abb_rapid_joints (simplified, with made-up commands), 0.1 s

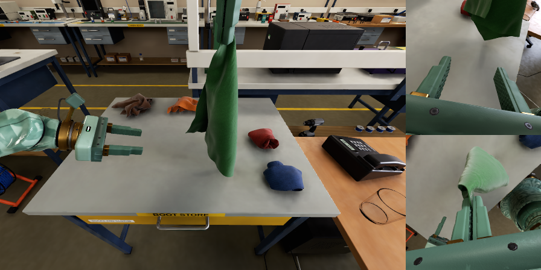R joints 148 11 -98 72 164 -123 140, 510 -39 1214, 21 0 -98, -59 -80 -13, 2. L joints 97 76 -93 120 144 -36 -49, 488 176 975, 29 -86 -42, -95 -31 -2, 60. Torso joints 231. Base. Head 0 43. Camera 196 0 1270, 73 0 -68, 0 -100 0
T_ROB_R: MoveAbsJ [148.0,11.0,-98.3,71.6,163.8,-122.5,140.2], v10, fine, tool0;
T_ROB_R: g_MoveTo 2.0;
T_ROB_L: MoveAbsJ [97.5,75.6,-92.9,120.4,144.3,-36.5,-49.2], v10, fine, tool0;
T_ROB_L: g_MoveTo 60.1;
Set_torso [231.3];
Set_base [0.0,0.0,0.0];
Set_head [0.0,43.1];

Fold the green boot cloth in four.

T_ROB_R: g_MoveTo 0.6;
